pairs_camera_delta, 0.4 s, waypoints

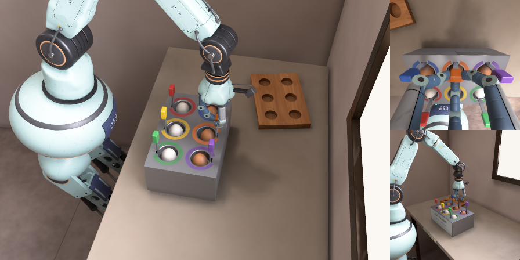R 56 -35 1224, 0 65 76, -66 57 -49, 12, tips 0 -18 146, 17 11 146, -4 3 145. Base. Camera 1088, -1 -66 -75

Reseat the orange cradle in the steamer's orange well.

position x=+0 y=+0 z=+0 grip=-12 thumb thumb_x=+0 thumb_y=+12 thumb_z=-6 index index_x=-16 index_y=-11 index_z=-9 middle middle_x=+13 middle_y=-8 middle_z=-9 | base forward=+0 left=+0 turn_left=+0.0
